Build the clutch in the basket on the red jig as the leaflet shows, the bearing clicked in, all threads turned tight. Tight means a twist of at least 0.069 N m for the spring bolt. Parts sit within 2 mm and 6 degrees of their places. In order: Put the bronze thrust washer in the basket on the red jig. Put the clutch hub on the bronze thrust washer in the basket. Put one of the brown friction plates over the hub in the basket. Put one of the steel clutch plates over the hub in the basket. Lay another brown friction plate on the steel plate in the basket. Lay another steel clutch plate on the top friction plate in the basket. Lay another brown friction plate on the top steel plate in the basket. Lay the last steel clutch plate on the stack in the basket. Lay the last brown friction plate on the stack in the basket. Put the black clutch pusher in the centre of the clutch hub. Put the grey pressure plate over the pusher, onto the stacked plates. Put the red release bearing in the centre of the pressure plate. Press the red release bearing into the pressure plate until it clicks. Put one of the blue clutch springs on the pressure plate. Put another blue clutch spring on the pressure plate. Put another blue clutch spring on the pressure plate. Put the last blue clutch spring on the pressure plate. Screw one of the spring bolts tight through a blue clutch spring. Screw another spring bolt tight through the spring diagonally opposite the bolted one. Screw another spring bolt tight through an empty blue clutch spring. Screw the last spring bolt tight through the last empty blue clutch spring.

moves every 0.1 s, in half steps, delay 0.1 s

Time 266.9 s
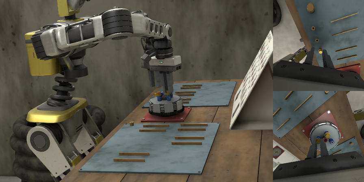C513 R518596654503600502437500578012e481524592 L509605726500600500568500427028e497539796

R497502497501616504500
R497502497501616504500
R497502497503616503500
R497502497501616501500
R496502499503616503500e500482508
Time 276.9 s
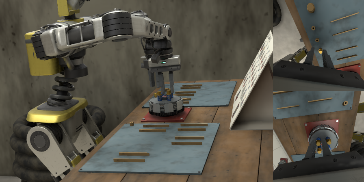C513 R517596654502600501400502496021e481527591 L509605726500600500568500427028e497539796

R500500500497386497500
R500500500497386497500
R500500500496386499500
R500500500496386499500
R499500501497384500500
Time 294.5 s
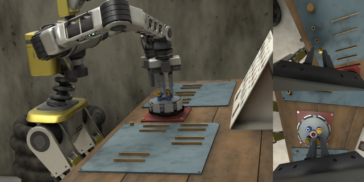C513 R517597654503600501600497500024e481518595 L509606726500600500568500427028e498539795

L495522473
R501500501 L497534486
L499530496
L500520500
L500510500
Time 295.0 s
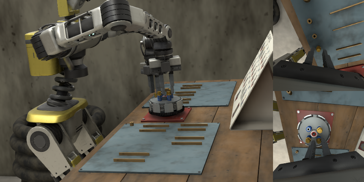C513 R517597654502600501600498500021e481518595 L508612721500600500568500427028e503541791

hold
hold
L500500500500500500480
hold
hold
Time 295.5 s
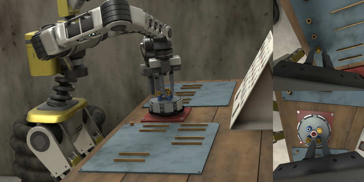C513 R517597654502600501600498500021e481518595 L508613721500600500568500427012e503542791

hold
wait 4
R499478499 L500480500
R497458492 L500460500
R484460462 L500448489500492500500
R471470433500500500529 L501446473500482500500
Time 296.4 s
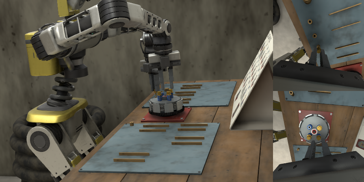C513 R516590650502600501600498500021e477515591 L508605720500600500570500429012e503539791

R460482412 L503454448500466500500e543478455
R457488403500500503500 L505466429500448500500e560476427
R457490400 L506472419500442500500e561478417
R456492402497500503500 L507472415500440500500
R455492400 L506472416500438500500
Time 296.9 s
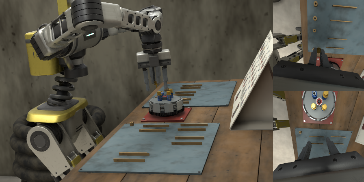C513 R504586624501600501600499500050e457515571 L509595701500600500594500467012e517533772

R456490402 L506472416500438500500
R456490402500500503500 L507472415497440500500
R459494407 L506472416499440499500
R471506433499500501500 L506474416500440500500e516478415
R484516462 L506476419500442500500e509476419
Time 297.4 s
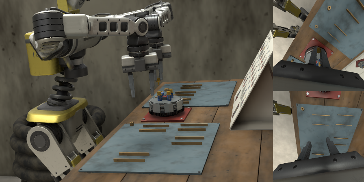C513 R493585600500600501600500500050e433522560 L511587678500600501597500525012e525528748

R494514483 L505488432499450499500
R499504496499500501500 L505506449499462499500
L504524473499478499500
R501500501 L500534492
L500524500499500501500
